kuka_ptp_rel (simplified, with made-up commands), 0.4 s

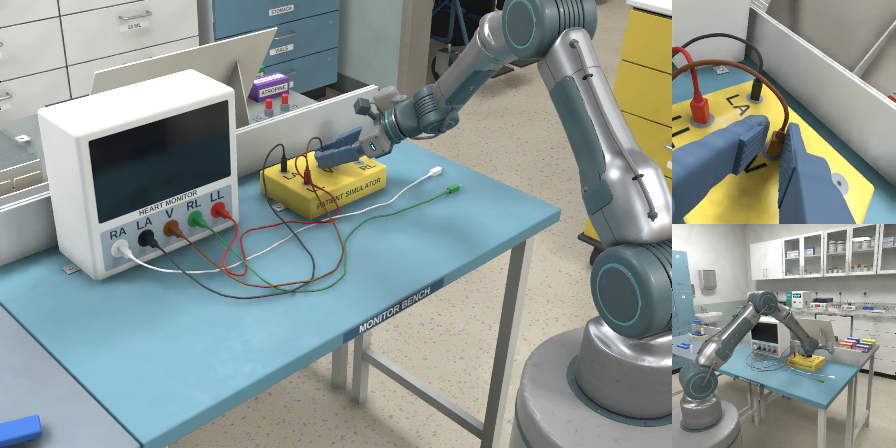R joints 3 42 95 94 44 48, 755 139 74, 55 67 -50, 79 -61 5, 16. Torso joints 48. Base. Camera -603 820 805, 76 -40 -50, -45 -89 3

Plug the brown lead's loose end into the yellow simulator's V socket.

PTP_REL {A1 1.69, A2 -2.44, A3 2.11, A4 -2.26, A5 0.77, A6 0.05}
GRIP(25.7)
